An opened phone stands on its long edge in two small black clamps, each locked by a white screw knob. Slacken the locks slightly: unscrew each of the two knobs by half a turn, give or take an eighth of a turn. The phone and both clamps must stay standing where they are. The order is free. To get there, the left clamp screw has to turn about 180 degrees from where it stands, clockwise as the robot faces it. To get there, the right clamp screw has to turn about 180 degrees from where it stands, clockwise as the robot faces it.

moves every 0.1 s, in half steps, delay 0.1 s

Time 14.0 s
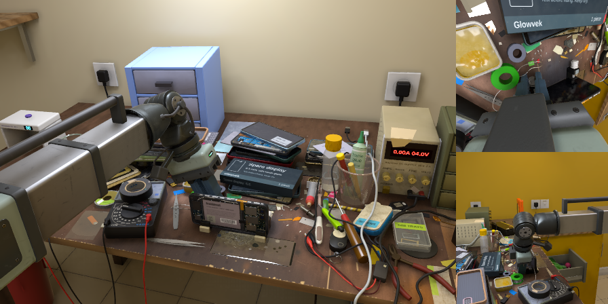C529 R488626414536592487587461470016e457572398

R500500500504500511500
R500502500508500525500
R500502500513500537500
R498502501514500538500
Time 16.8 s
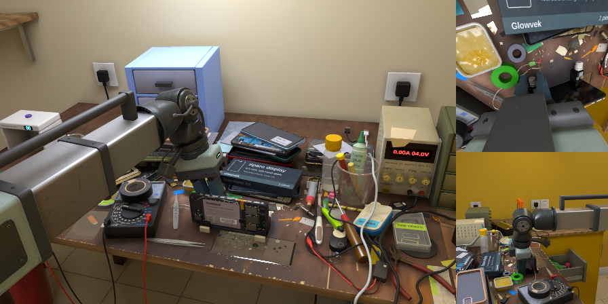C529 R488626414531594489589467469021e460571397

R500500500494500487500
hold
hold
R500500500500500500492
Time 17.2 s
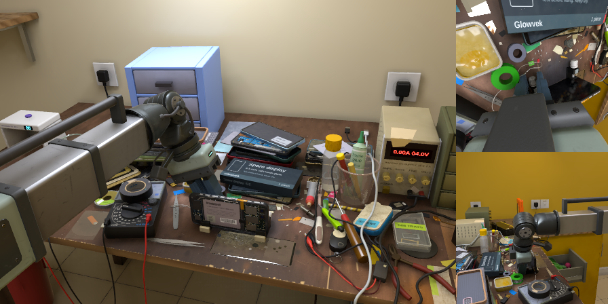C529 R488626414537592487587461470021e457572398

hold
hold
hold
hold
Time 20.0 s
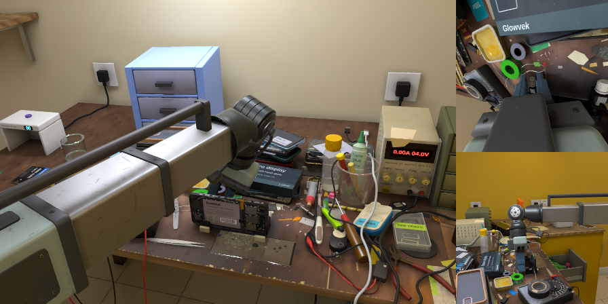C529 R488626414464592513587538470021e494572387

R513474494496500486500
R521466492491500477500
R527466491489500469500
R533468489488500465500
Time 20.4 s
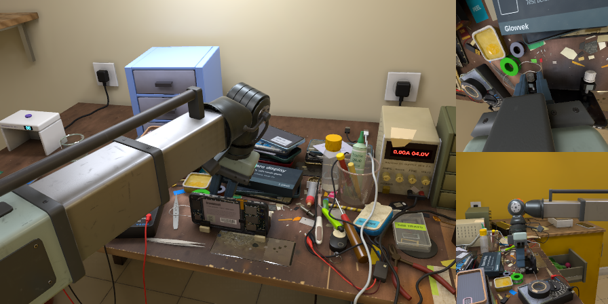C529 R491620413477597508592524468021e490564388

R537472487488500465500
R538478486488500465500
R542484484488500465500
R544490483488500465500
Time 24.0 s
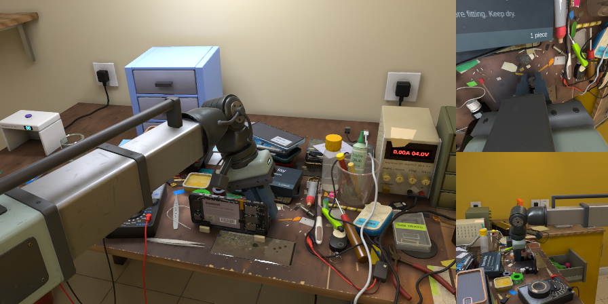C529 R515626405529595490590469470015e484571390

R500500500512498539500
R500500500512498539500
R500500500513500541500
R498500501515500540500
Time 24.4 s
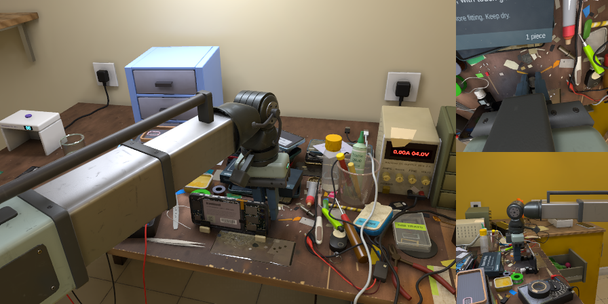C529 R515626406501600499595499469015e499568386

R500500500514500538500
R500500500512500539500
R500500500511500538500
R500500500510500532500
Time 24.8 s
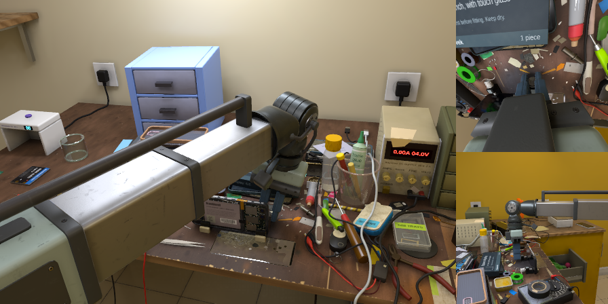C529 R515626406473596509591528470015e513570382

R498500501509500523506
hold
R500500500500500504500
hold
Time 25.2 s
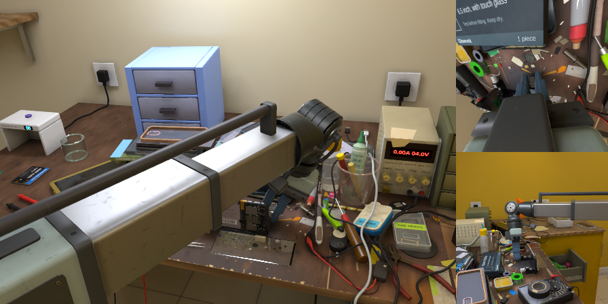C529 R514626406463592512588539471015e518572381

hold
hold
R500502500501500497500
R500502500497500488500
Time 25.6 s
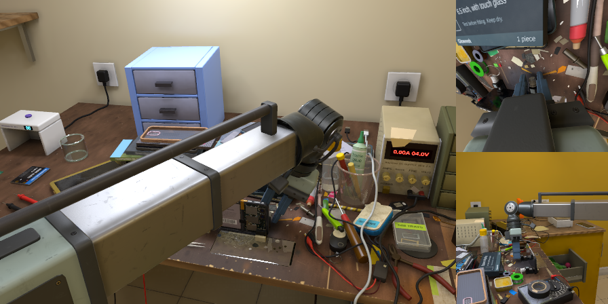C529 R514626406464592512588538471021e518572381

R500500500492500475500
R500500500488500465500
R502500499488500461500
R502500499488500461500
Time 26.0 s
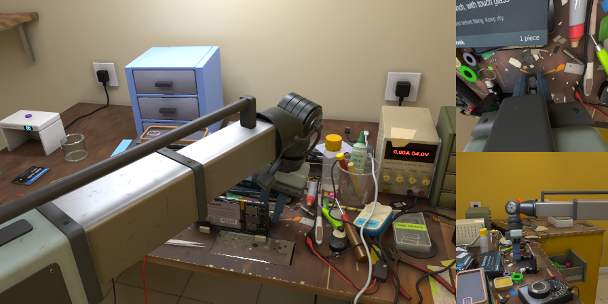C529 R515626406485599505594516469021e507569384

R502498499486500462500
R500500500485500460500
R500500500487500459500
R500500500488500461500
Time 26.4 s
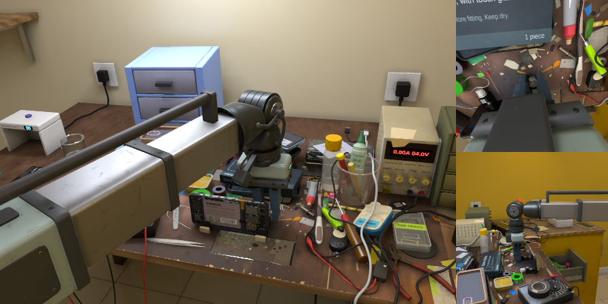C529 R515626405513599496594487469021e493569388

R500498500488500461500
R500500500489500467500
R502500499493500476500
R502500499496500489500
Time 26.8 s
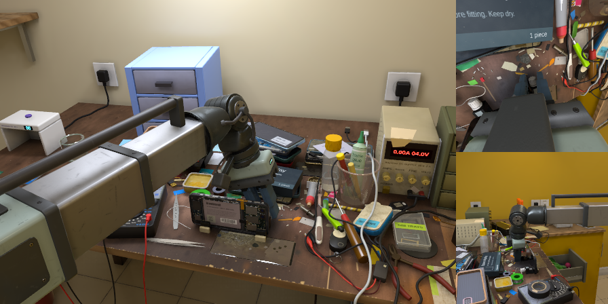C529 R515626405535593489588463471021e482572391

R500500500
hold
R500500500500500500491
hold
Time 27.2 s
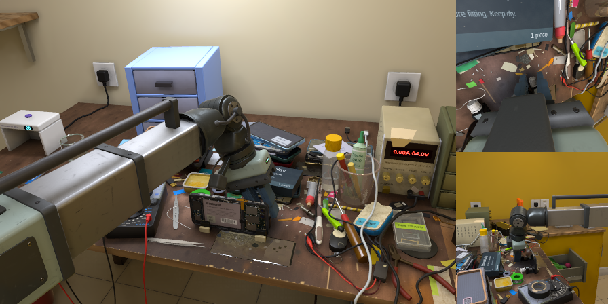C529 R515626405536592488588462471021e481572391

hold
hold
hold
hold
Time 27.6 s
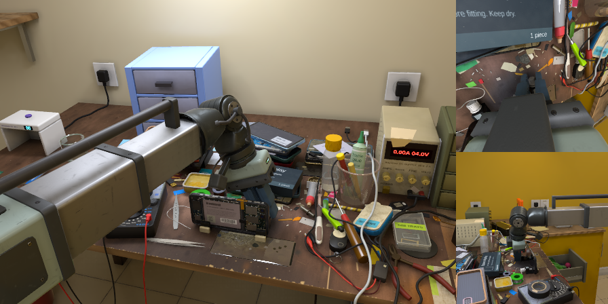C529 R515626405536592488588462471016e481572391

R500502500501500502500
R500502500504500511500
R500502500508500525500
R500502500511500533500
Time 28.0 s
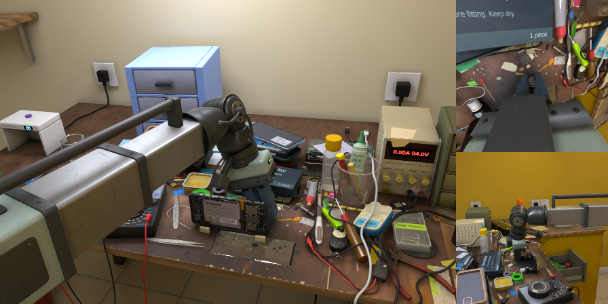C529 R515626405529595491591470470016e485570390

R498502501511498538500
R498502501512500539500
R500500500513500541500
R500500500515500540500
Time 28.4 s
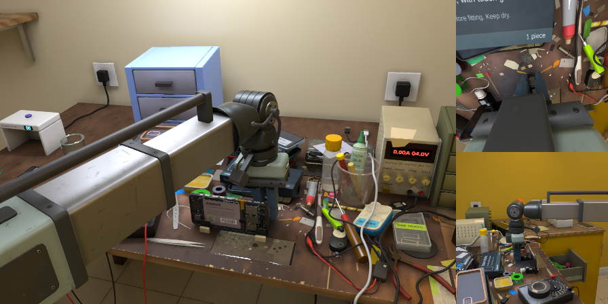C529 R515626406502600499595498469015e498568386

R500500500515500540500
R498500501512500539500
R500500500511500538500
R500500500510498532500
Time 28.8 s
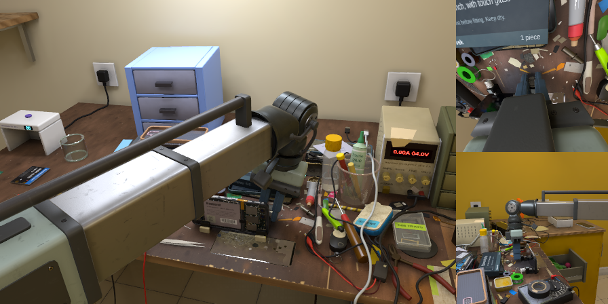C529 R514626406474596509591528470015e513570382

R500500500507500524510
R500502500506500513506
hold
hold
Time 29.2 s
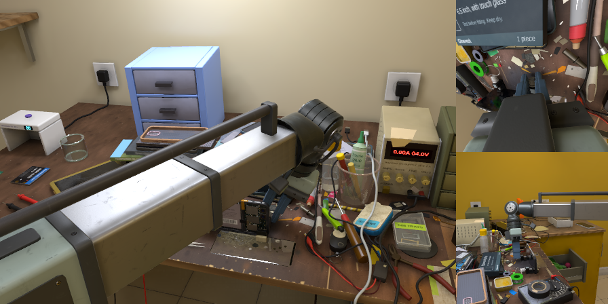C529 R514626406463592512588539472021e518572381

R500500500498500497500
R500500500494500487500
R500500500492500475500
R500500500489500467500
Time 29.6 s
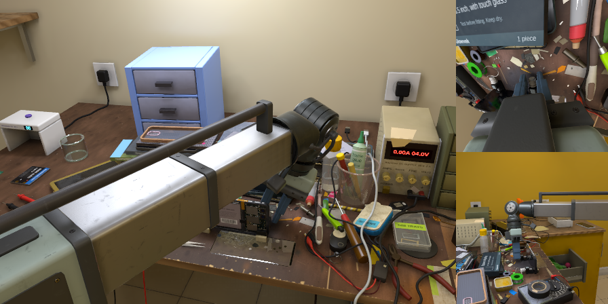C529 R514626406471595509591530470021e514571382

R502500499488500461500
R502500499487500459500
R500500500487500459500
R500500500486500462500
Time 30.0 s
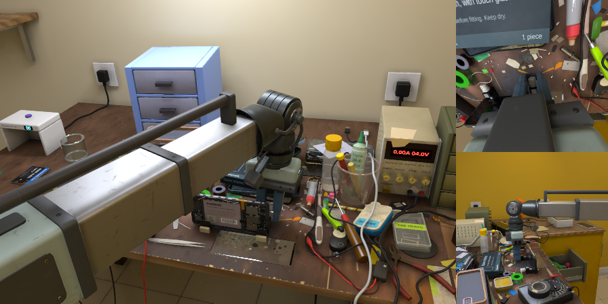C529 R515626405498600501595502469021e500568386

R500498500487500459500
R502498499488500461500
R500500500489500462500
R502500499490500468500
